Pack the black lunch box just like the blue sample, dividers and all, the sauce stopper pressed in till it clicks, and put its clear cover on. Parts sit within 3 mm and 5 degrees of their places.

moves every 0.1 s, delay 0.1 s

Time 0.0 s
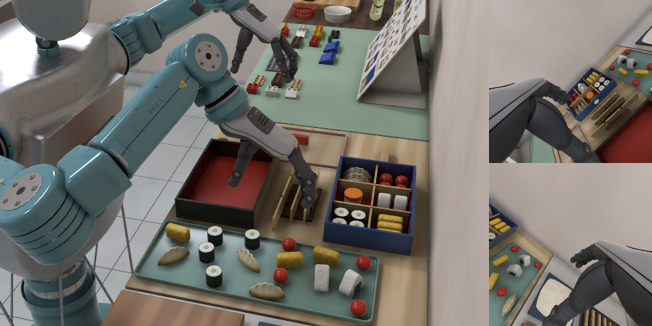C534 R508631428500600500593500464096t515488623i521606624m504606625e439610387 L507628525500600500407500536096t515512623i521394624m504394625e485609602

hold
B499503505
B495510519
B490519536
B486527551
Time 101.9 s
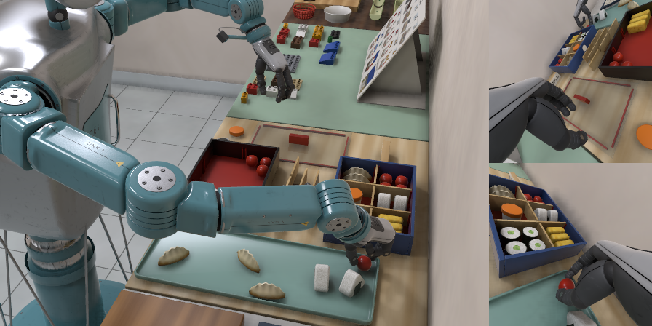C534 R554692455494598519595500530011t515529624i516565625m507544572e464637429 L516671585500600500428500569040t515480624i521426625m504426625e448627652

Rm500500497
hold
R500499500
R500493500
R500486500501500500500e500490496
R499475501
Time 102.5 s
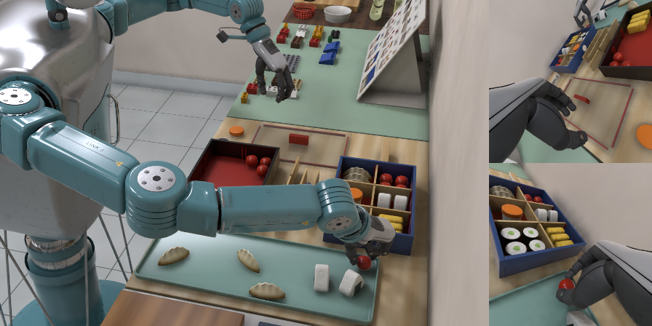C534 R554691455494598519595500530011t515529624i515565625m507544569e464636429 L516671585500600500428500569040t515480624i521426625m504426625e448627652

R496467505
R490468514
R482478525
R475489536
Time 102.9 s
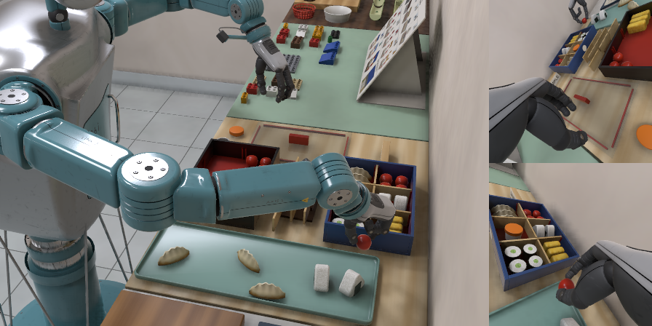C534 R552679458494598520595500530011t515529624i515565625m507544569e463630425 L516671585500600500428500569040t515480624i521426625m504426625e448627652

R470496544
R467499548e494491492
R466500549e498490497
R466500549
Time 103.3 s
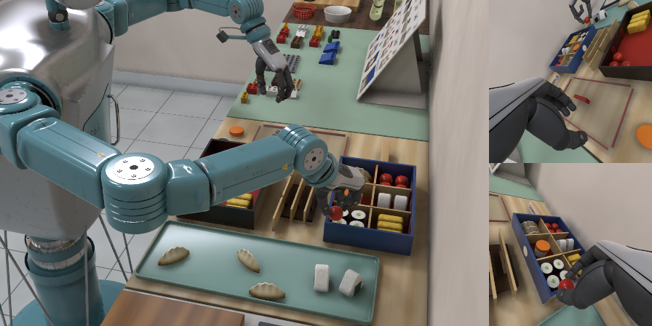C534 R540676475494598520595500530011t515529624i515565625m507544569e459626419 L516671585500600500428500569040t515480624i521426625m504426625e448627652

R466500549
R466500548
R467500548
R467500549
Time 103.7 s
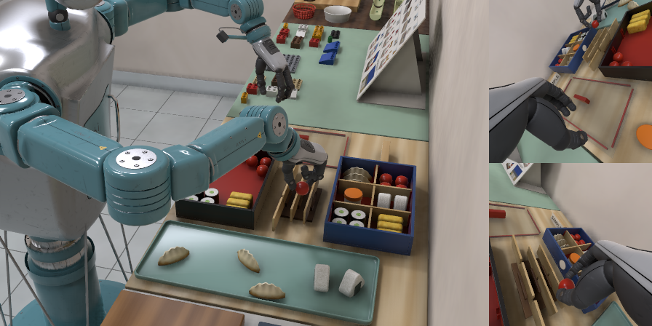C534 R526676496494598520595500530011t515529624i515565625m507544569e460624421 L516671585500600500428500569040t515480624i521426625m504426625e448627652

R467500548e515497523
R467500547e515496525
R468500546
R471501542
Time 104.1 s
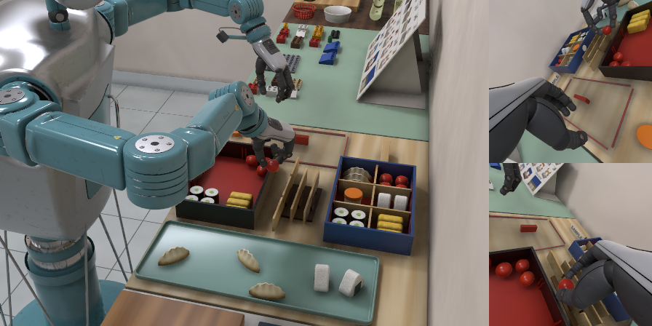C534 R512676517494598520595500530011t515529624i515565625m507544569e466623430 L516671585500600500428500569040t515480624i521426625m504426625e448627652

R476503536
R483510525
R489516515
R495516506
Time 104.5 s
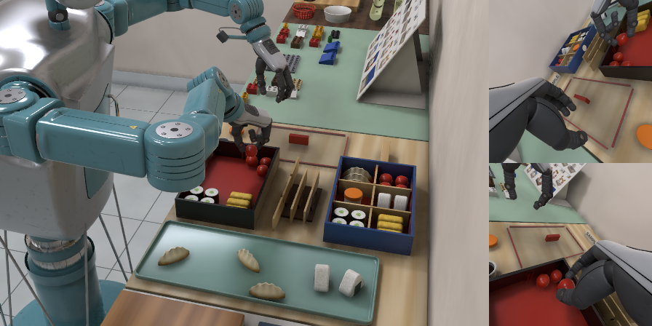C534 R501678532494598520595500530011t515529624i515565625m507544569e472625442 L516671585500600500428500569040t515480624i521426625m504426625e448627652

R499511501
R500506500
Re501497502
hold
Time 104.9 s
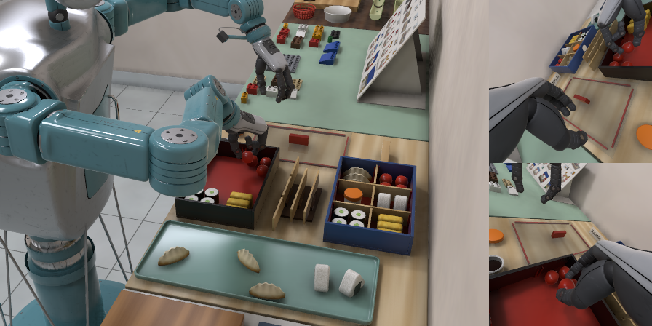C534 R500683534494598520595500530011t515529624i515565625m507544569e472628443 L516671585500600500428500569040t515480624i521426625m504426625e448627652

hold
hold
R500500500499500500500
R500501500
